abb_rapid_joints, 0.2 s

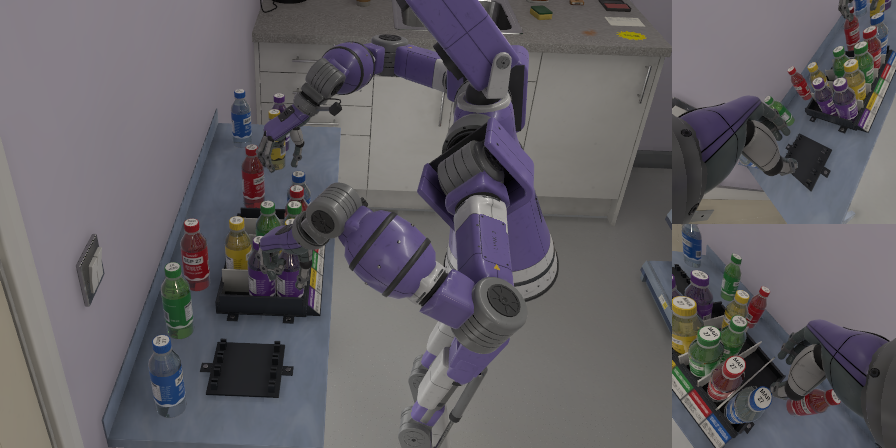R joints 92 41 -79 118 62 -71 46, 443 -35 208, 1 1 -100, 85 53 1, 39, tips 15 20 124, 24 74 125, 6 74 126, -10 40 66. L joints 142 112 -110 125 92 -78 -4, 301 400 244, 1 0 -100, -94 35 -1, 39, tips 15 -20 125, 24 -74 126, 6 -74 125, -10 -40 66. Torso joints 533. Base. Camera 0 1376 1082, 18 -80 -58, -97 -23 3
T_ROB_R: MoveAbsJ [92.1,40.9,-79.0,117.6,62.0,-70.9,46.5], vmax, fine, tool0;
T_ROB_R: g_MoveTo 39.5;
T_ROB_R: Set_thumb [15.2,19.7,124.1];
T_ROB_R: Set_index [24.1,74.1,125.2];
T_ROB_R: Set_middle [6.1,74.3,125.5];
T_ROB_R: Set_ring [-9.9,39.8,66.0];
T_ROB_L: MoveAbsJ [142.0,112.4,-110.2,125.2,91.9,-78.2,-4.5], vmax, fine, tool0;
T_ROB_L: g_MoveTo 39.0;
T_ROB_L: Set_thumb [14.6,-19.9,124.5];
T_ROB_L: Set_index [24.1,-73.7,125.6];
T_ROB_L: Set_middle [6.3,-74.0,125.4];
T_ROB_L: Set_ring [-9.8,-40.0,65.7];
Set_torso [533.2];
Set_base [0.0,0.0,0.0];

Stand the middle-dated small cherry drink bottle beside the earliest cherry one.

T_ROB_R: MoveAbsJ [92.1,43.8,-78.6,110.0,62.2,-69.8,44.5], vmax, fine, tool0;
T_ROB_R: Set_thumb [15.3,19.8,124.2];
T_ROB_R: Set_index [24.0,73.6,125.1];
T_ROB_R: Set_middle [6.1,74.1,125.6];
T_ROB_R: Set_ring [-9.9,39.8,66.1];
T_ROB_L: g_MoveTo 39.4;
T_ROB_L: Set_index [24.0,-74.3,125.6];
T_ROB_L: Set_middle [6.3,-74.5,125.4];
Set_base [-0.1,0.0,0.0];
